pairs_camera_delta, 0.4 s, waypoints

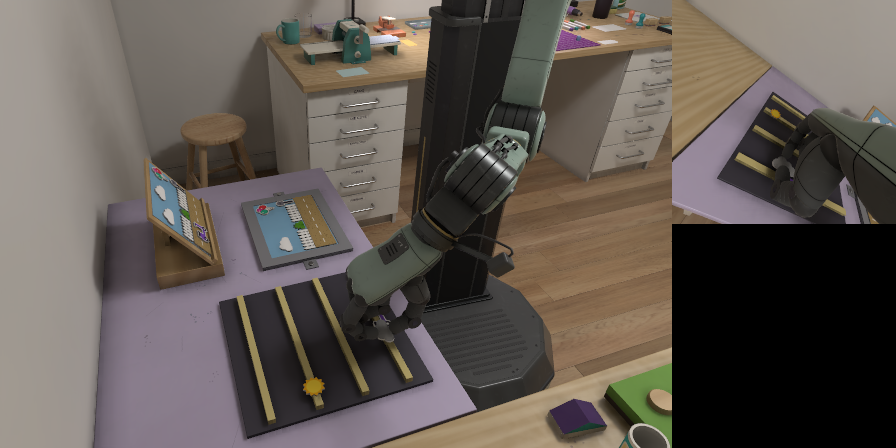R 66 158 716, 1 81 59, -97 14 -18, 6, tips 22 37 129, 24 72 131, 8 53 78, -13 50 69. Base. Camera 577, -1 -81 -59

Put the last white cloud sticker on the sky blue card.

position x=-89 y=-78 z=+107 rotation rx=-0.2 ry=-0.6 rz=+1.5 grip=-6 thumb thumb_x=+1 thumb_y=+4 thumb_z=-1 index index_x=+1 index_y=-4 index_z=-2 middle middle_x=+0 middle_y=+0 middle_z=+0 ring ring_x=+0 ring_y=+0 ring_z=+0 | base forward=+0 left=+0 turn_left=+0.0
